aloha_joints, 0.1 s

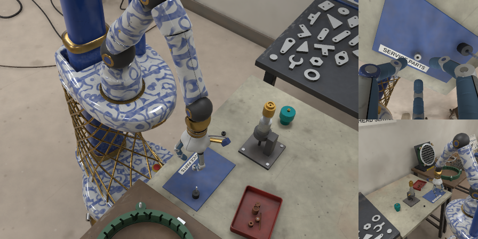R joints -20 24 -16 125 12 33 72, 422 37 69, -1 0 -100, 23 -97 0, 43, tips 0 -30 147, 26 14 146, -25 15 146. Torso joints 499. Base. Camera 983 -476 1213, -49 39 -78, 60 80 2
[-0.341, 0.413, -0.275, 2.184, 0.205, 0.579, 1.253, 0.30, 0.000, -0.030, 0.147, 0.026, 0.014, 0.146, -0.025, 0.015, 0.146, 0.499, 0.000, 0.000, 0.000]

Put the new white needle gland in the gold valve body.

[-0.329, 0.436, -0.259, 2.191, 0.211, 0.544, 1.223, 0.31, 0.000, -0.030, 0.147, 0.026, 0.015, 0.146, -0.026, 0.015, 0.147, 0.499, 0.000, 0.000, 0.000]
